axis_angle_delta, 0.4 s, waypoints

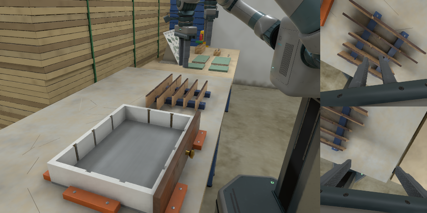R 411 -323 243, 0 0 -100, 0 -100 0, 128. L 539 -52 178, 0 0 -100, 44 -90 0, 30. Base. Camera 562 974 426, 7 -91 -42, -100 -9 1

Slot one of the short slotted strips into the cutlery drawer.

right position: 0.0 0.1 0.0; rotation: -0.63 -0.77 -0.04 0.1
left position: 0.3 -0.6 -1.8; rotation: 0.00 -0.01 1.00 34.7
base: 0.0 0.0 0.0
